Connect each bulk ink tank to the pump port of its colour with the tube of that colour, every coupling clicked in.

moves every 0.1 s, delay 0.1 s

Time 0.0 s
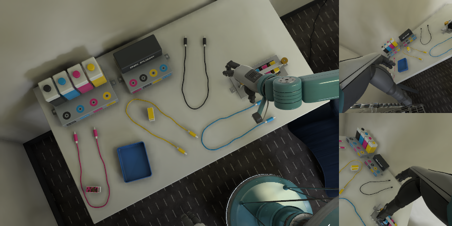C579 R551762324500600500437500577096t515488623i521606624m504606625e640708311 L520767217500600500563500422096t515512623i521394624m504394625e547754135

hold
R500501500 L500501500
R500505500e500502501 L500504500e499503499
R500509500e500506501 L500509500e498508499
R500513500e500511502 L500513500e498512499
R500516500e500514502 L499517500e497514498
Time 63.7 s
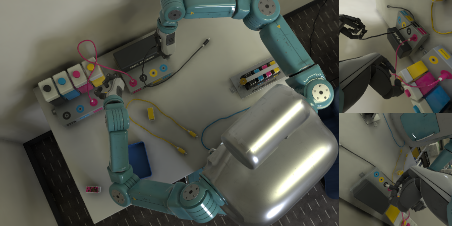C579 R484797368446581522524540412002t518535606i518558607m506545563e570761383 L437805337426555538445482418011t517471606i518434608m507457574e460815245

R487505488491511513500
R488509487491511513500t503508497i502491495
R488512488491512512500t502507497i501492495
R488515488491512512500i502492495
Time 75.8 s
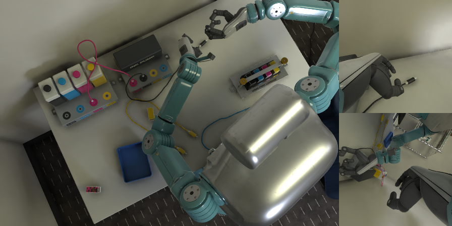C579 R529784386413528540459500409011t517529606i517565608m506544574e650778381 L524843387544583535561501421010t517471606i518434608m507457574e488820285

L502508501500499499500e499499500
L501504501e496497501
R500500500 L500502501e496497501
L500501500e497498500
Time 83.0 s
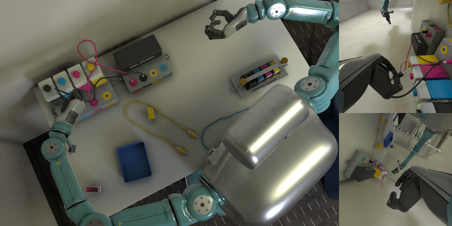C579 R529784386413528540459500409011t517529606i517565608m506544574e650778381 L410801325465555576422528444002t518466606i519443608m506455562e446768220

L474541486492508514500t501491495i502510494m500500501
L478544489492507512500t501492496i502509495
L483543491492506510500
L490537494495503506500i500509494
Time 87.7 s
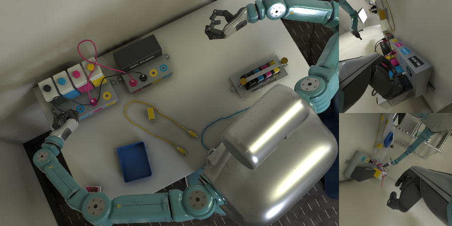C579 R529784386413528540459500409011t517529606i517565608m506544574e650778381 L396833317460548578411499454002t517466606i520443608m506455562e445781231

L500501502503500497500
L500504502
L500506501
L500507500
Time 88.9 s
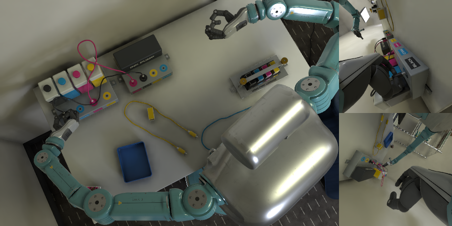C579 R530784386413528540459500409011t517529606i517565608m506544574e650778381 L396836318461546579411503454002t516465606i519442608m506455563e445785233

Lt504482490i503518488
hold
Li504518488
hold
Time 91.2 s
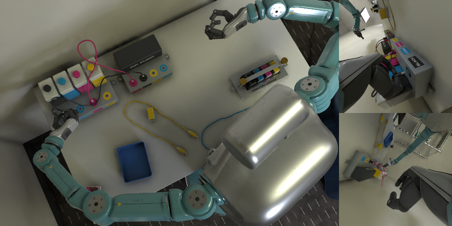C579 R529784386413528540459500409011t517529606i517565608m506544574e650778381 L396833318461546580411502454002t519466606i519443608m506455562e445783231

L499503496504500505500
L500505499
L500506500
L500505500
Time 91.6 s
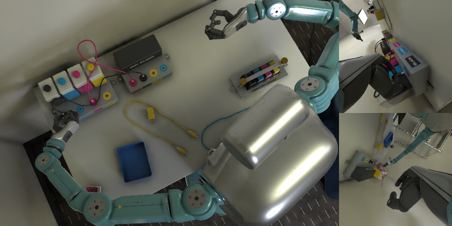C579 R529784386413528540459500409011t517529606i517565608m506544574e650778381 L396834317458540582411500455002t519466606i519443608m506455562e446785230

L500504499
L500503499
hold
L500503499t500490495i501511493m500500501
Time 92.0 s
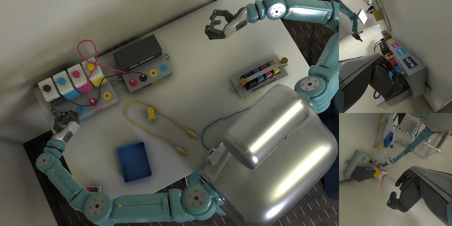C579 R529784386413528540459500409011t517529606i517565608m506544574e650778381 L396836317458540582411500455002t518466606i519443608m506455562e446786231

L500505499t501488494i502513492
L500506500t501486493i503514491
Lt502485492i503516490
Lt503483491i504517488
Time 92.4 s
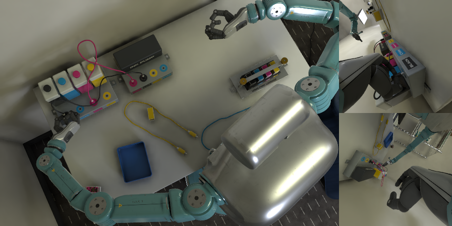C579 R530784386413528540459500409011t517529606i517565608m506544574e650778381 L396836317458540582411500455002t517465606i519443608m506455563e446786231

Lt503482490i503518487
L499504499
Li504518487
hold
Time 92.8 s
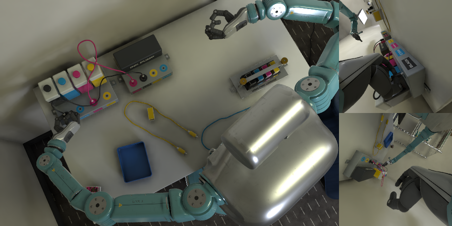C579 R529784386413528540459500409011t517529606i517565608m506544574e650778381 L396837317458540582411500455001t517465606i519443608m506455563e446786231

hold
hold
hold
hold
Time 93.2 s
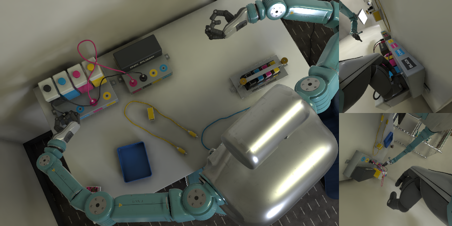C579 R529784386413528540459500409011t517529606i517565608m506544574e650778381 L396837317458540582411500455001t517465606i518443608m506455563e446786231

hold
hold
hold
L499505499501499498500t504479487i505521484
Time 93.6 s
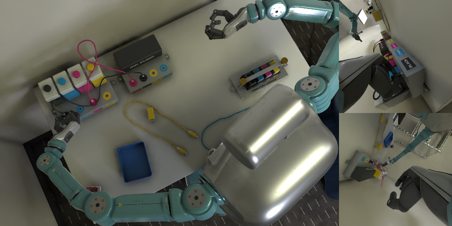C579 R529784386413528540459500409011t517529606i517565608m506544574e650778381 L396837317458540582411500455001t517465606i518443608m506455563e446787231

L499508499502499496500t505476484i506523481
L500511499502500495500i506524481
L500513499501500496500
L500516499500500497500i506524480
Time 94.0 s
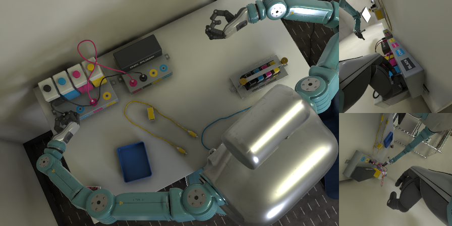C579 R530783386413528540459500409011t517529606i517565608m506544574e650778381 L396838317460539583411507454001t516465606i518443608m506455563e446789234

L501518499500501497500t505475483i506524481
L501516499
hold
hold
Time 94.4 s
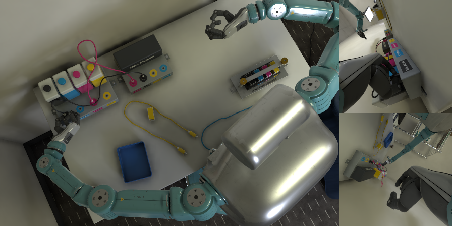C579 R530784386413528540459500409011t517529606i517565608m506544574e650778381 L396839317461539584411509455001t514464605i518442609m506455563e447791236

L501508499
L501503499
L500500499e500494498
L500498499
L500497499
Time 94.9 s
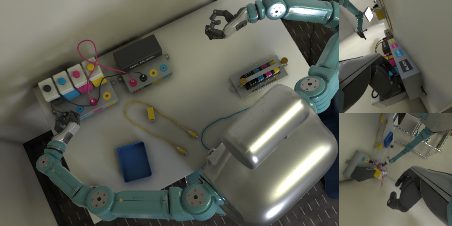C579 R529784386413528540459500409011t517529606i517565608m506544574e650778381 L396839317462540583411509455001t515464606i518442609m506455563e446789235

hold
hold
hold
hold
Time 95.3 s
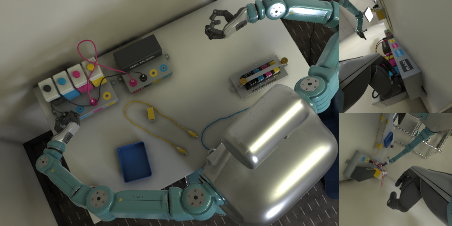C579 R529784386413528540459500409011t517529606i517565608m506544574e650778381 L396839317462540583411509455001t516465606i518443609m506455563e446789235

hold
hold
hold
L500500500
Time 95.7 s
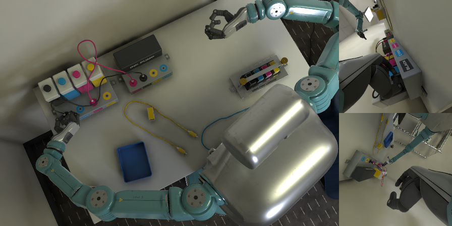C579 R529784386413528540459500409011t517529606i517565608m506544574e650778381 L396839317462540583411509455001t516465606i518443609m506455563e446789235

hold
hold
hold
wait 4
R499496499498500495500 Lt503481487i504519486
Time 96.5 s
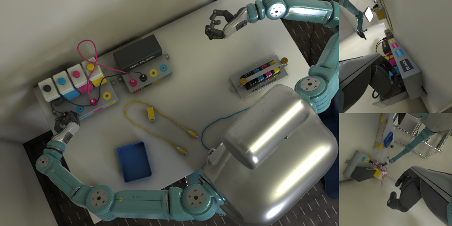C579 R529784386413528540459500409011t517529606i517565608m506544574e650778381 L396839317462540583411509455001t516465606i518443609m506455563e446789235

R498491497495501490500 Lt501493496i501508496
R497489493493501487500 Lt500501500i500499500
R497490489492501486500 Lt500502500
R495492484491501485500 Lt500502500i500498500
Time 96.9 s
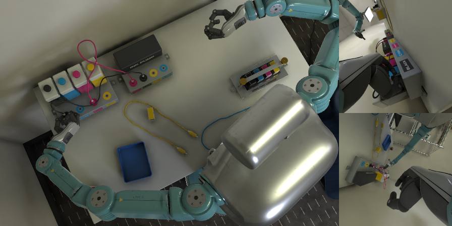C579 R529780383420546537458499409011t517529606i517565608m506544574e643777385 L396838317462540583411509455003t516466606i518441609m506455563e446789235

R494493480491501485500 Lt500503500i500498500
R493494476491501484500 Lt500506500i499494499m500501502
R493496474491502484500 Lt501507501i499493499m500501505
R493500472492502484500 Lt501503500i499495499m500502507
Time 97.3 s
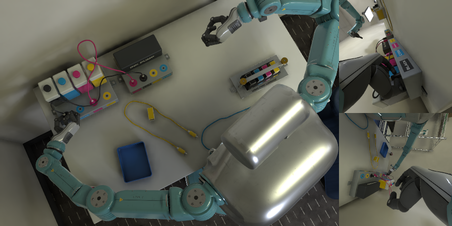C579 R526779373434568531455497411011t517529606i517565608m506544574e630774391 L396839317462540583411509455010t516471606i518436608m506456565e446789235

R492503470492501484500 Li500499499m500501507
R492506469491501484500 Li500501500m500500506
R491508468490501484500 L500500499t501499500
R491512467490501484500 L502499495m500499503
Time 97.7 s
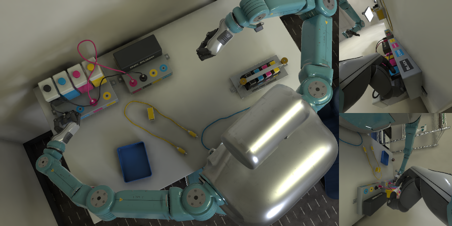C579 R523782360453585522453496412011t517529606i517565608m506544574e615771394 L396839317462540583411509455011t517472606i517435608m506457573e446789235

R491516467491501484500 L505496490
R491520466491501484500 L507492484m500500501
R490523466491501484500 L509487481
R490527466491501484500 L506479482
